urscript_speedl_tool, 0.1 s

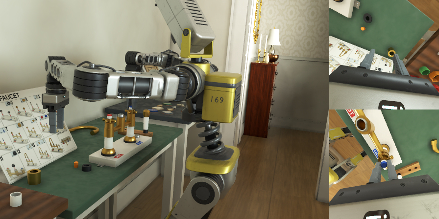R -128 306 1522, 0 100 0, -82 0 57, 18. L -345 321 1144, 0 100 0, -9 0 -100, 51. Base. Camera 502, 1 20 98, 100 -6 0

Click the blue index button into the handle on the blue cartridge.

speedl(in_tool([-0.001, 0.002, 0.031, 0.00, 0.00, 0.00]), a=5) # right
rq_move(253) # right
speedl(in_tool([0.000, 0.000, 0.000, 0.00, 0.00, 0.00]), a=5) # left
rq_move(136) # left
set_base([0.000, 0.000, 0.00])
